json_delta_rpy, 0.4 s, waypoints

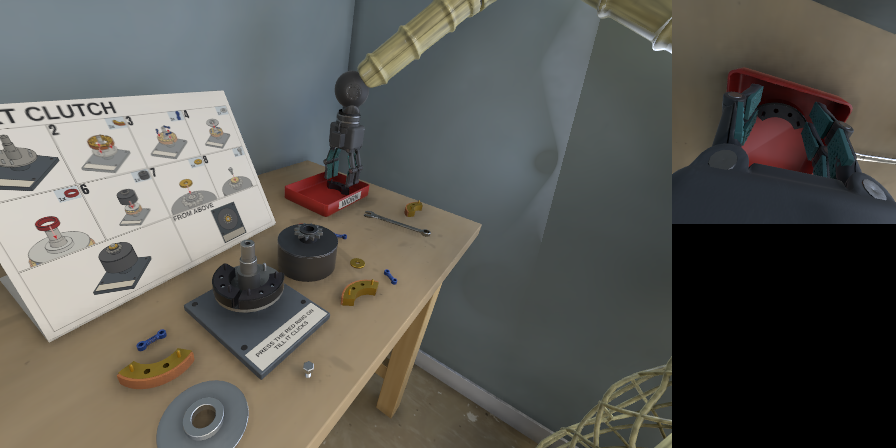R 602 -749 46, 0 0 -100, -67 74 0, 63. Camera 804 76 375, -20 -84 -50, -98 18 10

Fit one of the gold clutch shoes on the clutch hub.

{"arm": {"position": {"x": -24.2, "y": 18.1, "z": 28.9}, "rotation": {"roll": -0.1, "pitch": 0.2, "yaw": -10.3}}}
